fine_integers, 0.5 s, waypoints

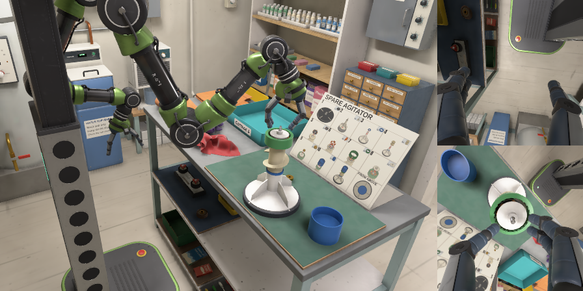R 491 -408 1164, -5 5 -100, -75 66 7, 47, tips 0 -26 146, 12 39 148, -12 36 148. L 152 220 844, 10 0 -99, -99 0 -10, 126, tips 0 75 145, 12 -74 147, -12 -74 147. Base. Camera -190 -1143 1645, 45 74 -50, 86 -50 3
49114,-40786,116430,12769,-28359,-1016,4668,0,-2639,14565,1152,3877,14837,-1152,3600,14798,15227,21961,84369,-21684,21682,-1099,12610,0,7518,14543,1152,-7408,14654,-1151,-7408,14654,0,0,0

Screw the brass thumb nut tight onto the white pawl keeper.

58169,-33075,110678,11390,-27555,-2285,3776,0,-2769,14577,1151,2740,14684,-1151,2795,14691,15241,22023,84368,-21694,21692,-1103,12610,0,7519,14542,1151,-7410,14652,-1152,-7410,14652,-9,10,1
